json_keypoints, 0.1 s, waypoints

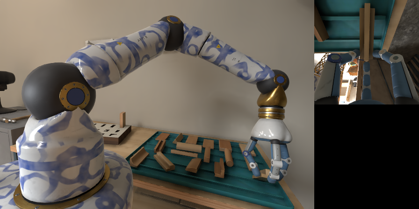R 322 -409 75, -26 -1 -97, -48 -87 14, 33, tips 0 -26 146, 21 13 146, -19 11 146. Base. Camera -145 -261 314, 93 35 -15, 35 -93 3
{"arm": {"points": [352.5, -408.0, 190.8, 334.3, -386.3, 71.3, 309.1, -432.2, 78.4], "thumb": [0.0, -26.5, 146.4], "index": [21.3, 13.1, 146.5], "middle": [-18.9, 10.9, 145.6]}, "base": [0.0, 0.0, 0.000]}

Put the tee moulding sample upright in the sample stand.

{"arm": {"points": [356.2, -408.4, 222.3, 363.7, -388.2, 101.7, 339.5, -430.8, 103.0], "thumb": [0.0, -24.4, 145.6], "index": [18.3, 10.6, 145.7], "middle": [-19.3, 10.5, 145.3]}, "base": [0.2, -0.5, -0.001]}
